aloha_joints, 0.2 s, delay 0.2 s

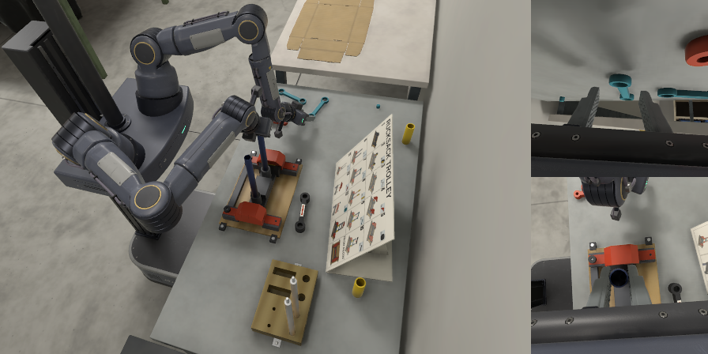R joints 24 80 76 99 101 -66 162, 458 60 257, 0 50 -87, 100 -1 0, 20. L joints 8 75 -10 93 -120 53 -16, 526 383 40, 37 67 -64, -88 48 -1, 50. Torso joints 589. Base. Camera 787 -667 1095, -25 54 -80, 95 30 -10
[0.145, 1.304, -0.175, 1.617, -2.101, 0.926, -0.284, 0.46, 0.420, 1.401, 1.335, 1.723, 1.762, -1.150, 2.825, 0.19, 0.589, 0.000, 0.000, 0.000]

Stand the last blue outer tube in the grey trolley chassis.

[0.145, 1.304, -0.175, 1.617, -2.101, 0.926, -0.284, 0.46, 0.420, 1.401, 1.334, 1.722, 1.763, -1.150, 2.824, 0.33, 0.589, 0.000, 0.000, 0.000]
